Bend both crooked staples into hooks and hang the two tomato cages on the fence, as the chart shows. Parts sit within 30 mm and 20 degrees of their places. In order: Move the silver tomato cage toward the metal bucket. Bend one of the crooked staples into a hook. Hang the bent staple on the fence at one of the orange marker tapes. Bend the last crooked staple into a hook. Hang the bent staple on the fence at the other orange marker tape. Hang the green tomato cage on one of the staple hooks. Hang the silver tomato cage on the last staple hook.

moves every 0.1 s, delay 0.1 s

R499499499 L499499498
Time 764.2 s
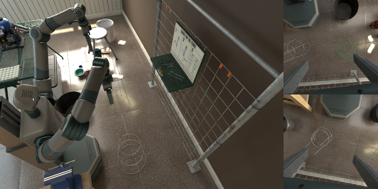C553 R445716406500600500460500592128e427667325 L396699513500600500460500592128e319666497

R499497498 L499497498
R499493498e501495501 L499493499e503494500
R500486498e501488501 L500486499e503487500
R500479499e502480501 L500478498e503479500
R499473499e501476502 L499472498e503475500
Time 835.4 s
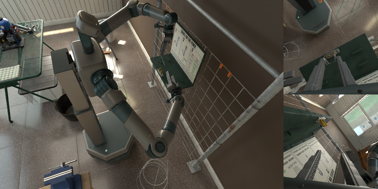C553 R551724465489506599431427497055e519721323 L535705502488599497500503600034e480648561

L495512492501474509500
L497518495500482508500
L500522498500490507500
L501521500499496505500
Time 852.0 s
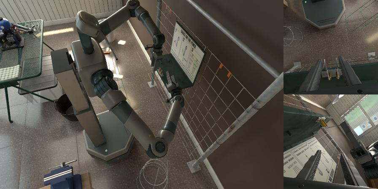C553 R551724465489506599431427497055e519721323 L522738494487599495464500593046e480651563

L497493499486501538500
L497493500489501533500
L497494500491501525500e521533473
L497496500495501515500e513517480
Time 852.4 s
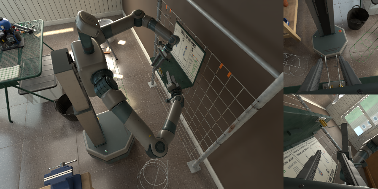C553 R551724465489506599431427497055e519721323 L522736494446581479465501594046e488667556

L497498501498501507460e507507488
L497499501500500502460
L498499501501500500468
hold
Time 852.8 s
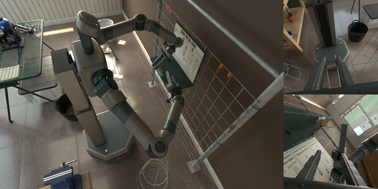C553 R551724465489506599431427497055e519721323 L521735494436572475465501594032e491670552

hold
L499499500500500500500
hold
hold
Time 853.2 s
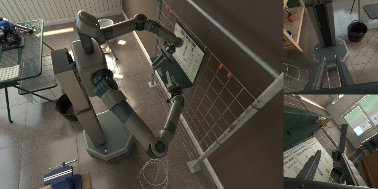C553 R551724465489506599431427497055e519721323 L521735494436573476465500594032e491670552

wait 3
L496504500500500498500
L495509500501501496500
L493514499502501491500
L493518499503501487500
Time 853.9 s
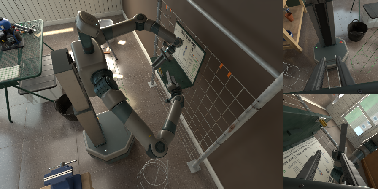C553 R551724465489506599431427496055e519721323 L521735493437574476466501594032e491670552

L494522499505501482500
L495524499506501479500
L496524500507500478500
L498524500507500477500
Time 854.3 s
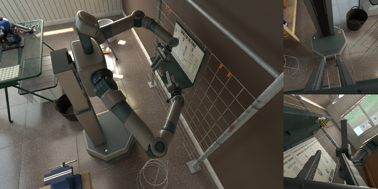C553 R551724465489506599431427496055e519722323 L519739493451585482466501594032e487665558

L500523501507501477500
L501523501507501477500e490484509
L503522502507501477500e491484507
L505521502507500476500e493483503
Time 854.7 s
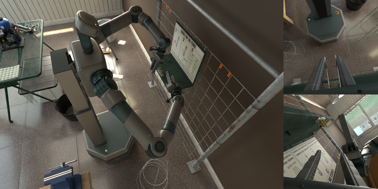C553 R551724465489506599431427496055e519722323 L519745493475596491467500594032e483659562

L506521503507500476500
L508520503508501476500
L509519504508501476500
L510518504508501476500
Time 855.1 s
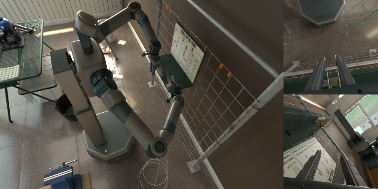C553 R551724465489506599431427496055e519722323 L520750493498600499466500594032e481653562

L512516505508501476500
L513515505508501476500
L514514505508500476500
L515513506508500476500
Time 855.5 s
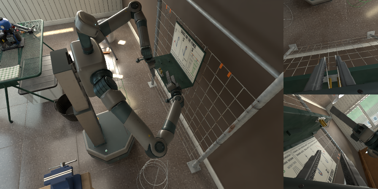C553 R551724465489506599431427496055e519722323 L523756494528596510467500594032e482651559

L517512506508500476500e516520484
L517510506508501477500e517523481
L516508505507500480500e516522482
L515506505506500484500
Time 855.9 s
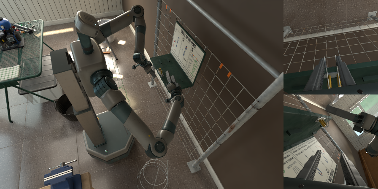C553 R551724465489506599431427496055e519722323 L526759496552583518467500594032e487657554

hold
L509502503502501494500
hold
hold
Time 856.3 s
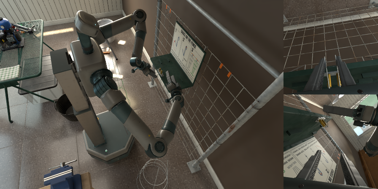C553 R551724465489506599431427497055e519722324 L528761496562575522466500594032e490662551

hold
R501495501501499499500 L503498501500500501500
R504488503502497496500 L499494500498500505500
R512472506505492491500 L496486499497501507500
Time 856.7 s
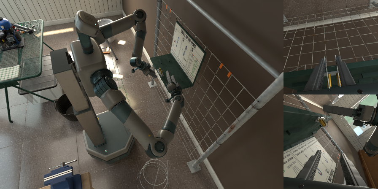C553 R551723466488506599431428496055e519722324 L528761496561576522466500594032e490662551

R519454509509488485500 L493476498497501507500
R525440511512485481500e530520551 L493466498e486465507
R526433512515484479500 L495459500498501503500e483463506
R527432512516484479500 L501455501496504500500e475463518
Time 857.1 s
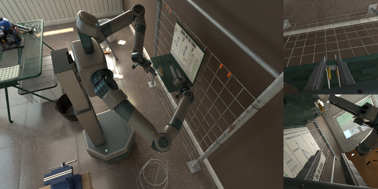C553 R559708469475498597422442478055e526725333 L527753496555581519467500594032e487654554

R525434511516485481500 L508452503493509497500e465470534
R519448509513488485500e531498560 L518452505487516494500e451482556
R512464507509492490500e520502547 L526451506482522491500e439496572
R506482505 L531450504479526487500e434510574
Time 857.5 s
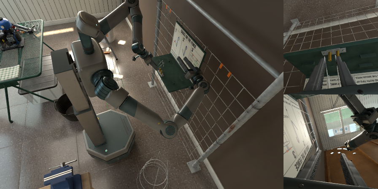C553 R566689471458489590417463458055e538726355 L530739496558581509476507597032e476643563

R502491502503499498500 L532449501478528484500e437518565
L532449496479529481500e447523552
R498499499 L532451491480528480500e460526539
L532453487480527478500e476528526
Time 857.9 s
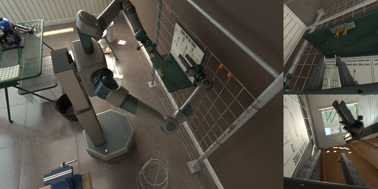C553 R568685473455487588417469453055e540727361 L542720497568565466514534593032e455646585

L531456482480526477500
L529459477481525475500
L527462472482525474500
L526465467483523472500
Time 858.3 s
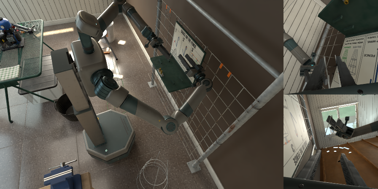C553 R568685473455487588417469453055e540728361 L553706490566536434551543575032e449654591

L524468463484522472500
L520475465486518476500
L514482470489514481500
L507490481493508488500
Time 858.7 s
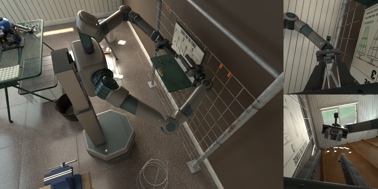C553 R568685473455487588417469453055e540728361 L561695479553506415579534552032e459672589

L502495491
hold
hold
hold
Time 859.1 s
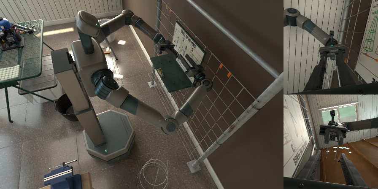C553 R568685473455487588417469453055e540728361 L563694475549498413584530546032e463679586

hold
hold
L499499499
L500499498
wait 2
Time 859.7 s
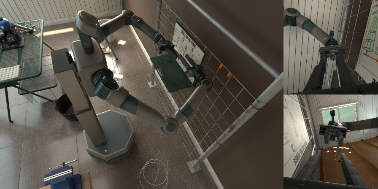C553 R568685473455487588417469453055e540728361 L563694475549498413583530546032e464679586

hold
hold
R496498505
R493497511
R489495520501500500500
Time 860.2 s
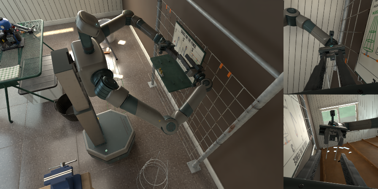C553 R568685473455487588417469453055e540728361 L563694475549498413583530546032e464679585

R486494525502501500500
R486494525
R488495520
R492496512
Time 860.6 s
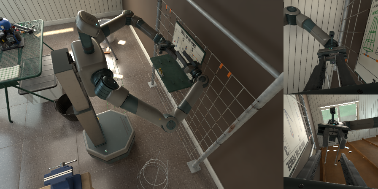C553 R564683481456485588417469453055e540730366 L563694475549498413583530546032e464679585

R495497505501500500460
R498498501501500500460
R499499500500500500460
R499499500500500500490
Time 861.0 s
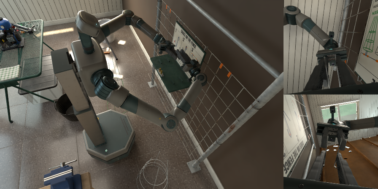C553 R562683483456484588417469453032e540730367 L563694475549498413583530546032e464679585

R499499500500500500490 L498499500499501499523
R499499500500500500490
L498499500500500500500
hold
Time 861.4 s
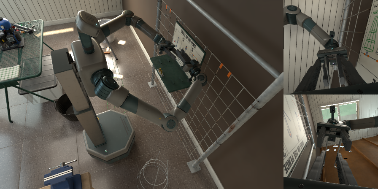C553 R563683483456484588417469453032e540730367 L563694475548497413584530546055e464679585

L497499502
L494499509
L489499518
R499500499499501499500 L483499530502500499500
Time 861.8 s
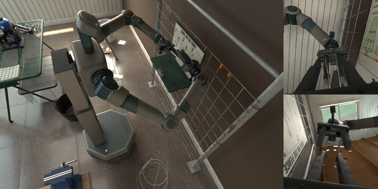C553 R563683483456484588417469453032e540730367 L563694475549498413583530546055e463679586

R499501496498503496500 L479498538505499499500
R501505486494506488500 L482495536512497500500
R504509476489510479500e499475463 L487493528517496500500
R507511467486511471500e499466456 L493493516516496500500
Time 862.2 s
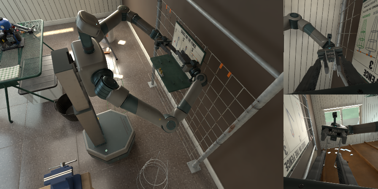C553 R563684482458489590415472456032e540729364 L557694487550503414583527549055e454673592

R509512463484510467500e498462456 L497495508512497500500
R510512463484507464500e499463465
R511510466484504463500e499464471
R511508468485501462500
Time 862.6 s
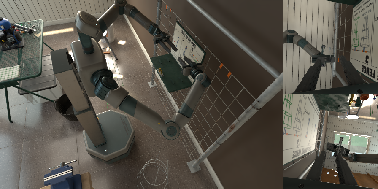C553 R566688470470517594405500469032e539717349 L556692491554516417581519556055e450659592

R511506469485499461500
R511504469485496461500
R512502469485495462500
R513500471486493462500
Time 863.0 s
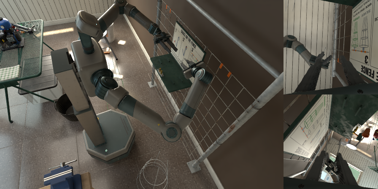C553 R571691458486546588416542465032e539707342 L556692491554516417581519556055e450658592

R514499472486493462500
R515498473486492462500
R516496473485491463500
R516494474485490463500
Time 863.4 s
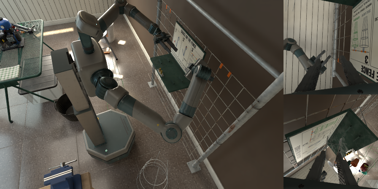C553 R576691449501560580441565452032e538700338 L556692491554516417581519556055e450658592

R517493475485490463500
R518492475484491463500
R519491476484491464500
R519489476483492464500
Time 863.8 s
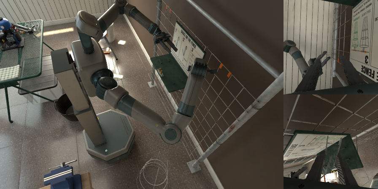C553 R583689440524569569484573433032e537695334 L556692491554516417581519556055e450658592

R520487476482492464500
R521485476481494464500
R523482476480495464500
R524481477480497465500
